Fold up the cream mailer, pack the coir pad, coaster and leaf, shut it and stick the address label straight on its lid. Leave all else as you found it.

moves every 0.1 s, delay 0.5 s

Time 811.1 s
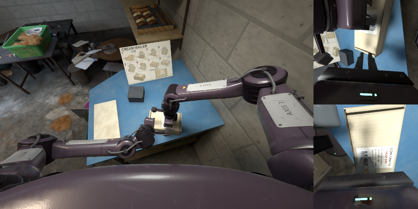C556 R517670326500600500512500599011e576560307 L491654321508578562490562422013e400601268 E500556

hold
hold
R500500498500500500539 L495495505498500500537
R500493498 L488491510495500501500
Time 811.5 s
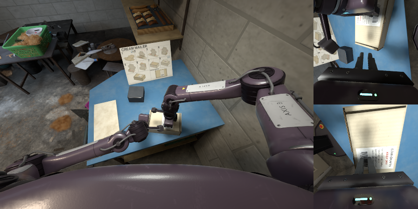C556 R517672326500600500512500599011e575561307 L485653323507581558490559420013e398605256 E500556

R500486498 L483491510493500501500
R507479499500500502500 L480488512493500501500
R518473502500500504500 L474485516491499502500
R527471504500500505500 L478488514492499502500
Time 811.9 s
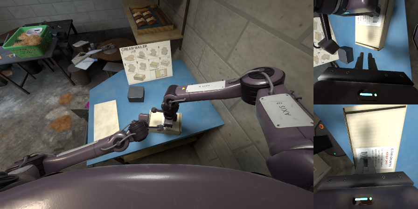C556 R517672326500600500512499599011e575561307 L485653324507581558490558420013e399608252 E500556

R531472505500500505500 L490495507496500501500
R532475506501500505500e537482481 L497498502
R532476506501500505500e534483479 L498499500e498500503
R534479505500500504500
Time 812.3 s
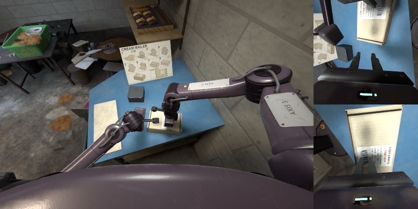C556 R519665326499600501512500599028e583556305 L477648329507587549489549414047e422620233 E500556

R537482505500500503500
R530487504500500502500
R514494501
R502498500
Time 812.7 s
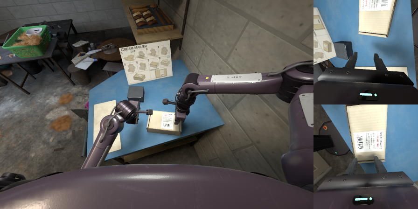C556 R530654328492600501512500599050e594550299 L472646332506590543488544411050e429622231 E500556

hold
hold
hold
hold
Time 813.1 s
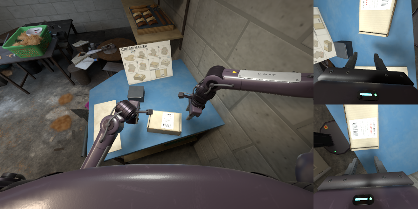C556 R545646331486599502512500599050e608546288 L472646332505590544488544411050e429622232 E500556

R501500498 L501499498
R500500498 L501500498
hold
hold
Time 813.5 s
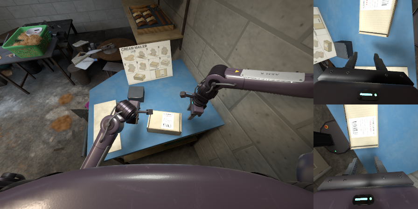C556 R546646331487599502512500599050e608546288 L472646332505590544488544411050e429622232 E500556

hold
hold
hold
hold
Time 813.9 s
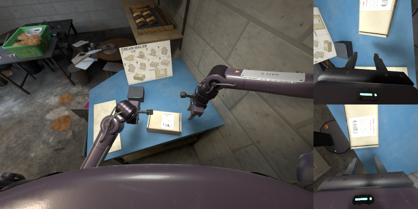C556 R546646331487599502512500599050e608546288 L472646332505590544488544411050e428622232 E500556

hold
hold
hold
hold
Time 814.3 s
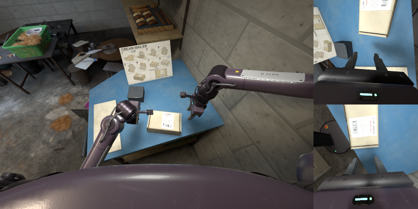C556 R546646330487599502512500599050e608546288 L472646332505590544488544411050e428622232 E500556

hold
hold
hold
hold
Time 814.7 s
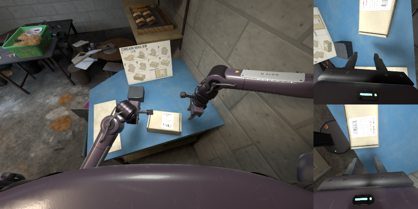C556 R546646330487599502512500599050e608546288 L472646332505590544488544411050e428622232 E500556

done
